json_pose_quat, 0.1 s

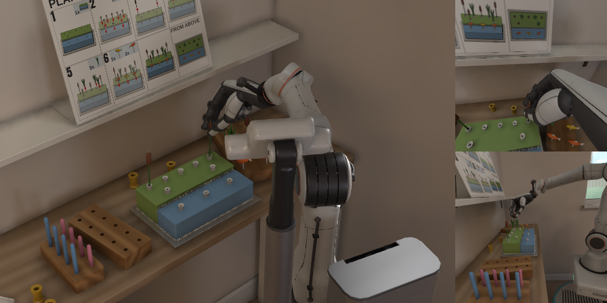R 597 -7 183, 16 54 -83, 98 -16 9, 3, tips 22 53 177, 34 76 178, 9 79 177, -14 61 80, -31 59 72. Base. Camera -924 670 1292, 74 -35 -58, -43 -90 0
{"arm": {"position": [0.597, -0.007, 0.183], "rotation": [0.159, -0.719, -0.629, -0.249], "gripper": 0.003, "thumb": [0.022, 0.053, 0.177], "index": [0.034, 0.076, 0.178], "middle": [0.009, 0.079, 0.177], "ring": [-0.014, 0.061, 0.080], "little": [-0.031, 0.059, 0.072]}, "base": [0.000, 0.000, 0.000]}

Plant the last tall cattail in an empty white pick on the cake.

{"arm": {"position": [0.597, -0.007, 0.179], "rotation": [0.158, -0.719, -0.629, -0.250], "gripper": 0.000, "thumb": [0.023, 0.063, 0.174], "index": [0.032, 0.069, 0.176], "middle": [0.009, 0.076, 0.176], "ring": [-0.015, 0.061, 0.079], "little": [-0.030, 0.059, 0.073]}}
